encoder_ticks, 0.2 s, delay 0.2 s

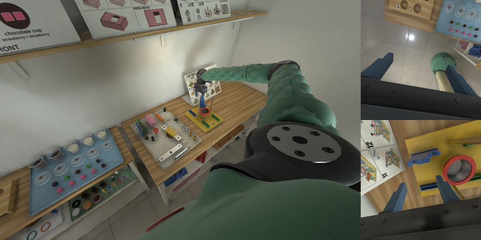R joints 71 72 -93 79 -92 68 -82, 731 -728 156, 0 0 -100, -100 1 0, 62. L joints -7 109 12 104 109 -90 18, 624 633 595, 0 0 -100, 0 -100 0, 110. Torso joints 851. Base. Head -38 47. Camera 123 -50 830, 54 -42 -73, -61 -79 0
2857,2869,991,2943,1002,2822,1112,62,1966,3284,2189,3237,3288,1028,2248,110,851,0,0,2048,1620,2582

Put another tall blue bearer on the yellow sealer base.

2878,2837,970,3028,966,2830,1226,62,1967,3283,2189,3237,3288,1028,2249,110,851,0,0,2048,1621,2581
